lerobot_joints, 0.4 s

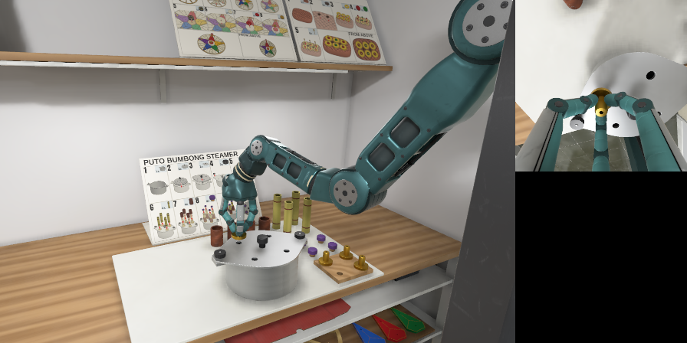R joints -41 27 77 16 -68 156, 448 360 152, -1 0 -100, -43 -90 0, 13, tips 0 -14 151, 13 7 151, -13 7 151. Torso joints 824. Base. Camera -419 351 573, 96 -4 -28, -4 -100 2
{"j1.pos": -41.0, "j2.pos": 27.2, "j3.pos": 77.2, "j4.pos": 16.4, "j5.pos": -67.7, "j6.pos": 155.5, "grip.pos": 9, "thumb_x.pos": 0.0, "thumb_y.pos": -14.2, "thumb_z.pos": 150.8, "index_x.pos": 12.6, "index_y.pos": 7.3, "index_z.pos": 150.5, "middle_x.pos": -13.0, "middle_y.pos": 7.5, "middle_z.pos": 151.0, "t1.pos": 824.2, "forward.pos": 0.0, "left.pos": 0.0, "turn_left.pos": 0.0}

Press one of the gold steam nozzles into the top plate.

{"j1.pos": -40.3, "j2.pos": 27.6, "j3.pos": 73.4, "j4.pos": 18.0, "j5.pos": -64.9, "j6.pos": 154.7, "grip.pos": 0, "thumb_x.pos": 0.0, "thumb_y.pos": 4.9, "thumb_z.pos": 139.7, "index_x.pos": -12.2, "index_y.pos": -6.6, "index_z.pos": 132.6, "middle_x.pos": 12.4, "middle_y.pos": -7.4, "middle_z.pos": 132.5, "t1.pos": 824.2, "forward.pos": 0.0, "left.pos": 0.0, "turn_left.pos": 0.0}
